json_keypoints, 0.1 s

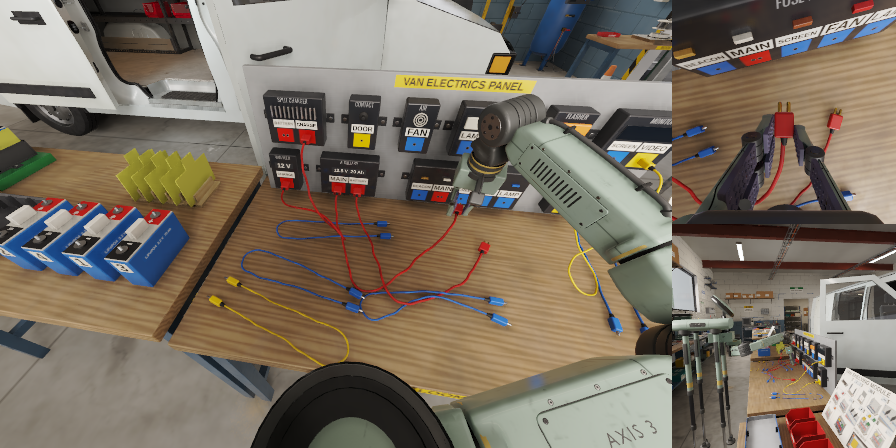R 730 -226 122, 24 -6 -97, -25 -97 0, 22. Base. Head 8 46. Camera 235 12 531, 69 10 -72, 15 -99 0
{"arm": {"points": [701.5, -218.3, 237.9, 735.2, -205.5, 121.5, 724.6, -246.1, 121.5]}, "base": [0.0, 0.0, 0.000], "head": [0.146, 0.802]}

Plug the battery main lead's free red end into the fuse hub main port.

{"arm": {"points": [730.7, -212.5, 219.3, 761.1, -203.9, 103.1, 760.1, -224.1, 103.0]}, "base": [0.2, 0.0, 0.000]}
